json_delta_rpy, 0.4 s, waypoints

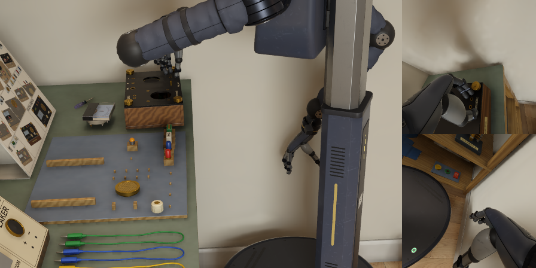R 70 -265 533, -33 -3 -94, 94 7 -33, 96, tips 15 -12 123, 21 106 124, 4 106 125, -13 107 122, -28 104 102. L 457 -65 910, 0 0 -100, -88 48 0, 31, tips 15 -24 124, 24 -70 126, 6 -70 126, -10 -40 66, -21 -39 60. Base. Camera -461 1712 1658, 38 -82 -44, -91 -41 -4

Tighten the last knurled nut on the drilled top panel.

{"right": {"position": {"x": -0.1, "y": -0.1, "z": 0.0}, "thumb": {"thumb_x": -0.1, "thumb_y": 0.1, "thumb_z": 0.0}, "index": {"index_x": 0.0, "index_y": -0.1, "index_z": 0.0}, "ring": {"ring_x": 0.0, "ring_y": -0.1, "ring_z": 0.0}}, "left": {"position": {"x": 17.3, "y": -28.3, "z": 0.9}, "grip": 0.33, "thumb": {"thumb_x": 0.1, "thumb_y": -0.8, "thumb_z": 0.0}, "index": {"index_x": 0.0, "index_y": -0.4, "index_z": 0.1}, "middle": {"middle_x": -0.1, "middle_y": 0.2, "middle_z": -0.5}, "ring": {"ring_x": 0.0, "ring_y": -0.1, "ring_z": -0.1}, "little": {"little_x": 0.4, "little_y": -0.5, "little_z": -0.3}}}
